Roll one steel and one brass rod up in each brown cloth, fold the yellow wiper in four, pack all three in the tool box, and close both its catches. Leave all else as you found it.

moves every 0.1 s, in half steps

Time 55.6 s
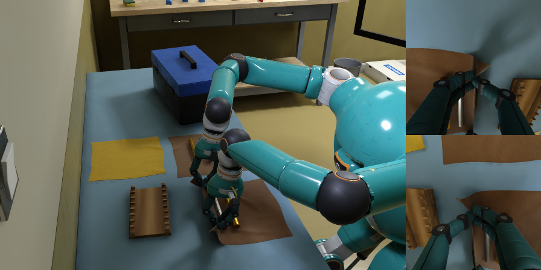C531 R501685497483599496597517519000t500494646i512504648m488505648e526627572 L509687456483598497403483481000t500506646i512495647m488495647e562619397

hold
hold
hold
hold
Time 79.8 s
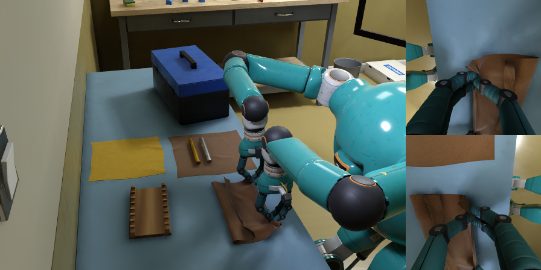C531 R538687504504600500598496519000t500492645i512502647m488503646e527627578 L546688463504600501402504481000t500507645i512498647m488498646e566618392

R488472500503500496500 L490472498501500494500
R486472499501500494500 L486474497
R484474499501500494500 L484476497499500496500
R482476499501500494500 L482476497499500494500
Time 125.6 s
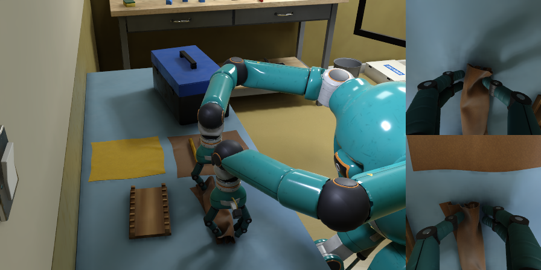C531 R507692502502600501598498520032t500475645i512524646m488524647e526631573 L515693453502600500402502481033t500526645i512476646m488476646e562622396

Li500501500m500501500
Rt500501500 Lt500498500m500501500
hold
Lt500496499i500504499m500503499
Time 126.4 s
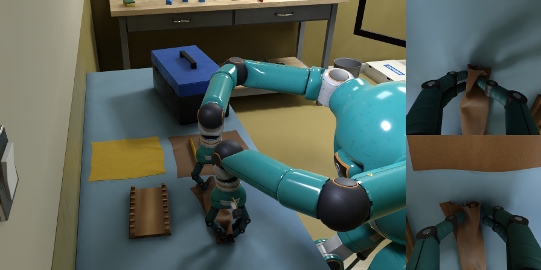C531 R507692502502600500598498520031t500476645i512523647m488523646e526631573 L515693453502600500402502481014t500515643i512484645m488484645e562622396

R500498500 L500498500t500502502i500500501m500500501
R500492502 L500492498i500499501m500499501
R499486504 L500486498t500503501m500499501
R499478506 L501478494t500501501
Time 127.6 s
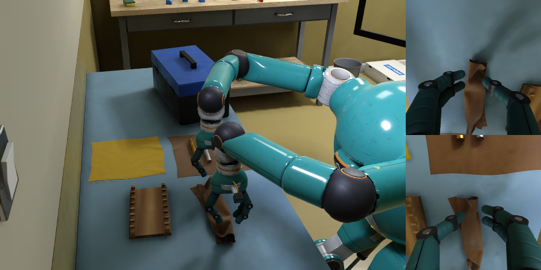C531 R507679502502600501598498520031t500476645i512523647m488523646e527624573 L515680453502600500402502481030t500524645i512477646m488478647e563617396

hold
hold
hold
hold
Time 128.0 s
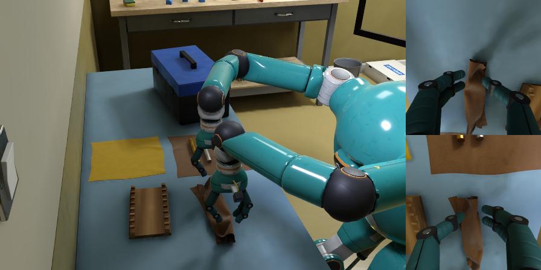C531 R507679502502600501598498520031t500476645i512523647m488523646e527624573 L515680453502600500402502481030t500524645i512477646m488478647e563617396

hold
hold
hold
hold
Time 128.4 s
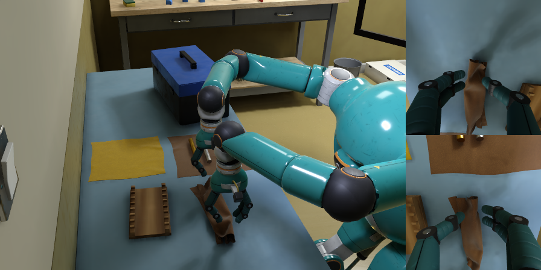C531 R507679502502600501598498520031t500476645i512523647m488523646e527624573 L515680453502600500402502481030t500524645i512477646m488478647e563617396

hold
hold
hold
hold
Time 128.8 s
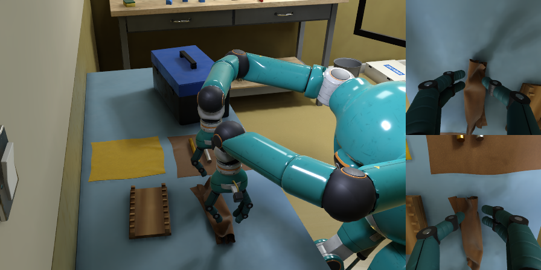C531 R507679502502600501598498520031t500476645i512523647m488523646e527624573 L515680453502600500402502481030t500524645i512477646m488478647e563617396

hold
Ri500499500 L500500502t500499500i500501500m500501500
R498500498t500509500i500491500m500491500 L497500504t500491500i500505500m500505500
R499500494t500504499i500497499m500498499 L497500506t500490500
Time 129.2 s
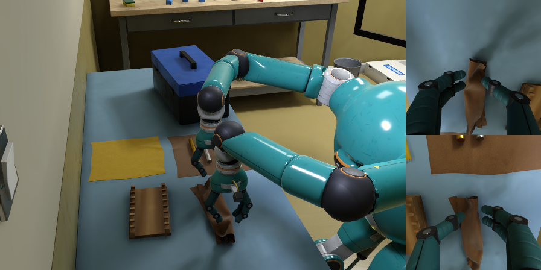C531 R507679502502600501598498520027t500477645i512521647m488522646e526624573 L515680453502600500402502481027t500522645i512478646m488479647e563617396

R498500489t500514495i500489497m500489497 L494502509t500495500i500505500m500505500
R495502485t500504500i500495500m500496500 L491502513t500496500i500505500m500505500
R494504480500500502500i500497501m500498501 L489502516500500502500i500505500m500505500
R494504477t500499503i500499502m500499502 L486504518t500496499i500502499m500503499
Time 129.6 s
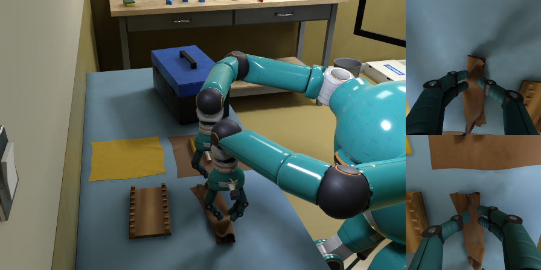C531 R506680499502600500598498520012t500486644i512514646m488515646e526625570 L513681456501600500402501481013t500515646i512485647m488485647e561617398

R492502476t500504499i500497499m500497499 L486504520t500487495i500509497m500509497
R492504476t500517492i500486494m500487495 L486504522t500501500i500501500m500501500
R494506478500500502500t500503499i500497499m500498499 L486506520500500502500t500503501i500500501
R494506480t500507497i500494498m500494498 L489508516
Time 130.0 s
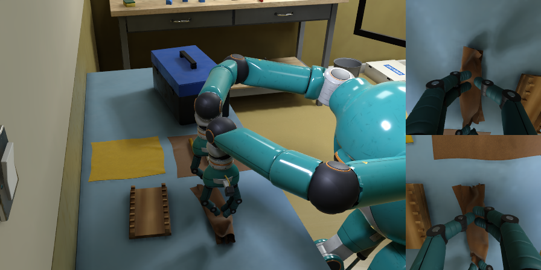C531 R504680494501600500598499520000t500495641i512506643m488508643e525625565 L510682460501600500402501481006t500511644i512488646m488488646e558618403

R493510484t500491504i500507503m500505503 L490510512
R494514487 L490514508
R496520491 L493518505
R495520495t500496502 L495520503
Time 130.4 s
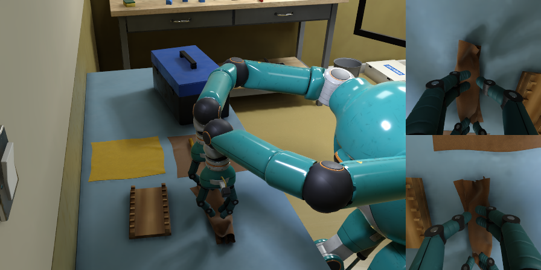C531 R503683491501600500598499520008t500487645i512512646m488512646e524627562 L508684462500600500402500481009t500514645i512487646m488487646e557620405

R496520497 L496520501
R498518500 L498520500
R500518500 L498516500
R500514500 L498512500e500498502
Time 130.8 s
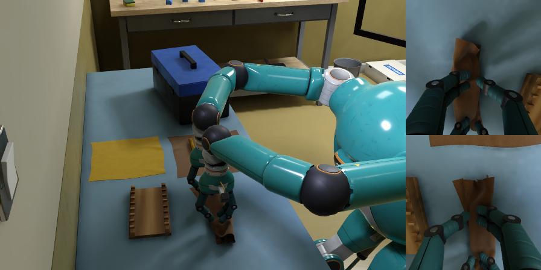C531 R502687491501600500598499520010t500485646i512513646m488513646e524629562 L508688462500600500402500481009t500514645i512487646m488487646e556622405

R500508500 L500510500
R500504500 L500506500
hold
R500502500
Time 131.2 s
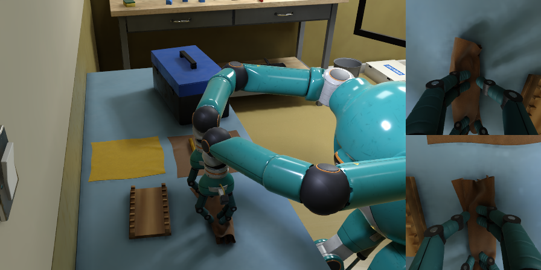C531 R502689491500600500598500520010t500485646i512513646m488513646e524630562 L508690462500600500402500481009t500514645i512487646m488487646e556621405

hold
hold
hold
R502502500 L504502501
R506504501 L508504502
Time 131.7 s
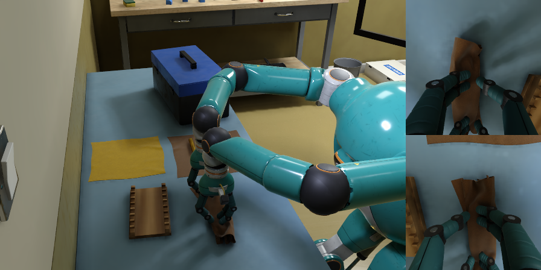C531 R502689491500600500598500520010t500485646i512513646m488513646e524630562 L508690462500600500402500481009t500514645i512487646m488487646e556621405

R512504502e501496506 L510504502
R516504503m500501501e501494506 L514504503
R516504503i500501501m500502501e501496506 L516502503m500499501
R516504503 L516502503
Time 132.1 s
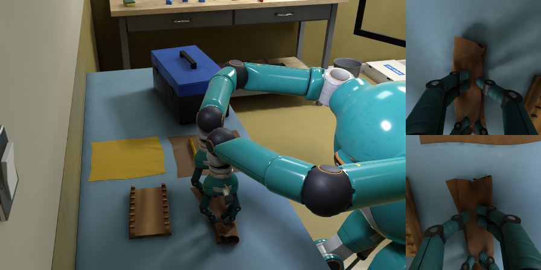C531 R505689491500600500598499520010t500485646i512512646m488512646e524629563 L511690463500600500402500481009t500514645i512487646m488487646e557621404

R516502503i500501501 L516502503
R516500503 L518500503
R518500503m500499500 L518500503m500499500
R516500503 L518500503
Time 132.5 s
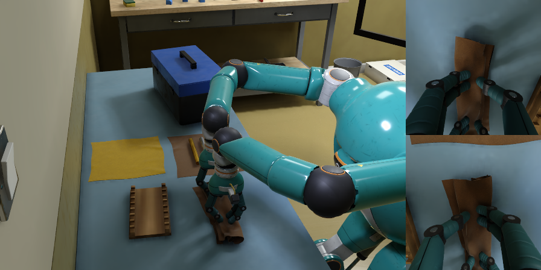C531 R509689492500600500598500520011t500485646i512513647m488513647e524629565 L514690463500600500402500481009t500514645i512487646m488488647e557621403

R516500503 L516502503
R516500503 L516502503
R518500503 L518502503
R516502503i500501500m500501500 L518502503i500499501m500498501
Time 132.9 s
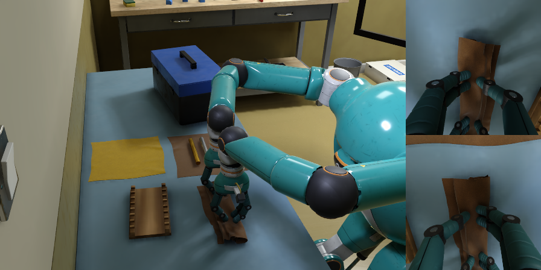C531 R512689493500600500598500520010t500485646i512512647m488512647e525629566 L517690464500600500402500481009t500514645i512488646m488488646e558620402

R512502502 L514504503m500497501
R508504502 L508504502i500498501
R504504501i500502500m500502500 L504504501t500501501
R502504500
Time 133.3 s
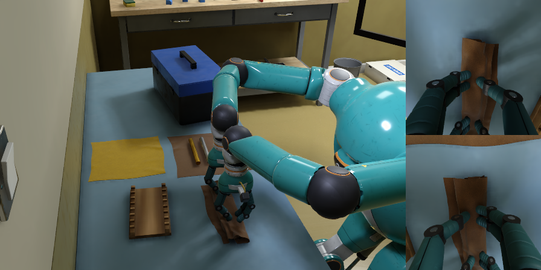C531 R515689493500600500598500520010t500485646i512512646m488512646e525629567 L520690465500600500402500481010t500514645i512488646m488487646e559620401

Rt500501500 Li500498501m500498501
Rm500501501 Li500498501
Ri500501501m500501501
Lm500500501
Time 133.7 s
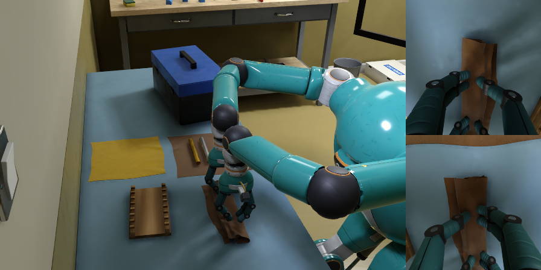C531 R515689493500600500598500520010t500487645i512514646m488513646e525629567 L520690465500600500402500481011t500514646i512487647m488485647e559620401

Ri500500501 Lm500501500
hold
hold
Rt500499499 Lm500501499
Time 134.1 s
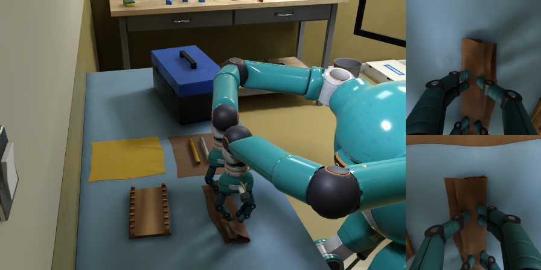C531 R515689493500600500598500520010t500487646i512513647m488514647e525629567 L520690465500600500402500481010t500514646i512486647m488486647e559620401

Lt500502500
Rt500499500 Lm500501499
Ri500501500 Li500501500
hold
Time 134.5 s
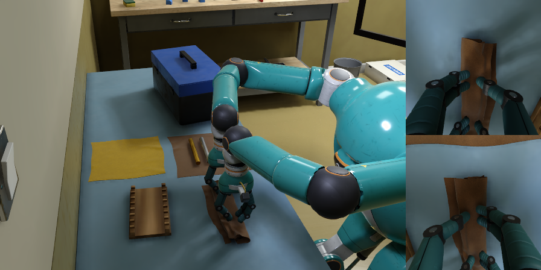C531 R515689493501600500598499520011t500485645i512512647m488514647e525629567 L520690465500600500402500481010t500514645i512486647m488487646e559620401

Rm500500501
hold
Lt500502501
Rt500501500m500501500
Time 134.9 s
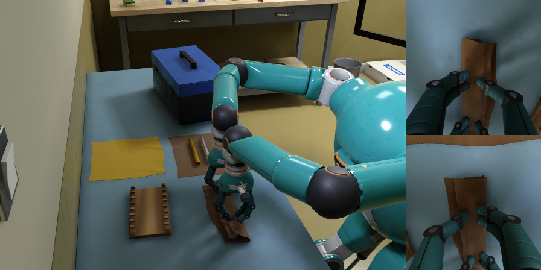C531 R515689493501600500598499520010t500485645i512513646m488513647e525629567 L520690465500600500402500481010t500514645i512487647m488487646e559620401

Rm500501500
hold
hold
Li500501499
Rt500500501
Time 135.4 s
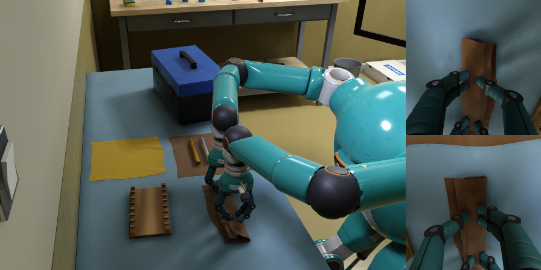C531 R515689493500600500598500520010t500486645i512513646m488513647e525629567 L520690465500600500402500481010t500514645i512487647m488487646e559620401

hold
hold
Li500499500
R500504500500500500500t500499500
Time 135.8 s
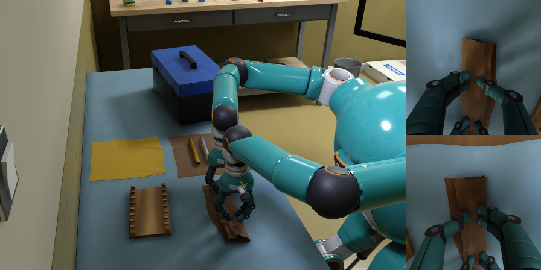C531 R515689493500600500598500520009t500487646i512513647m488513647e525629567 L520690465500600500402500481010t500514645i512488646m488487646e559620401

Lt500501501
Rm500501500
Rt500499500
hold
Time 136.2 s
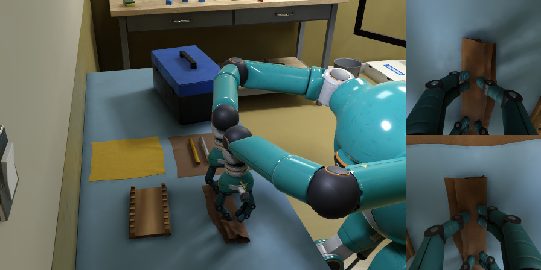C531 R515689493500600500598500520010t500486646i512513647m488513647e525629567 L520690465500600500402500481010t500514645i512487646m488487646e559620401

Lt500502501
hold
R498504500
Ri500499500
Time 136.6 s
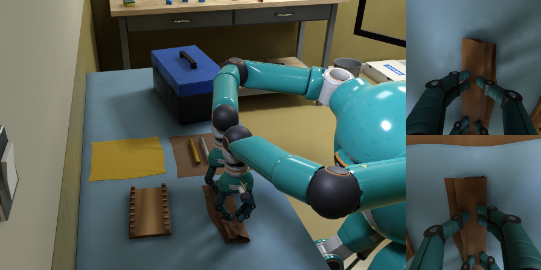C531 R515689493500600500598500520011t500485645i512513647m488514647e525629567 L520690465500600500402500481010t500514645i512487646m488487646e559620401

hold
Lt500503501
hold
R502504500i500501500 L500504498
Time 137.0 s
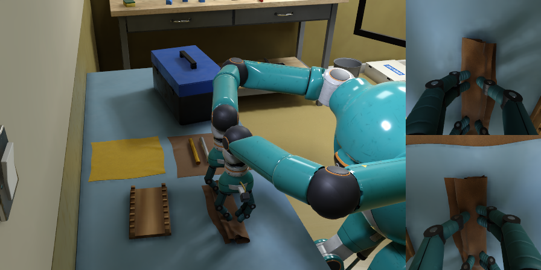C531 R515689493500600500598500520010t500485646i512512646m488513646e525629567 L520690465500600500402500481010t500514646i512487646m488487646e559620401

R506504501 L504504499
R510504502m500500501 L510504502t500502501
R514504503t500501500m500499500 L516504503
R518502503m500499500 L518502503
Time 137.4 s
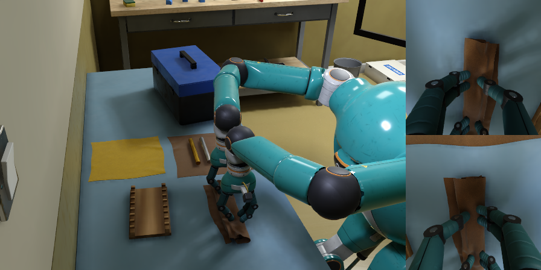C531 R516689493500600500598500519011t500485645i512513646m488514647e525629567 L522690465500600500402500481011t500515646i512487646m488487646e559620401

R520504504 L518502503
R522504504 L520500504t500499499
R520502504 L520500504t500498499
R520500504t500499501 L520500504
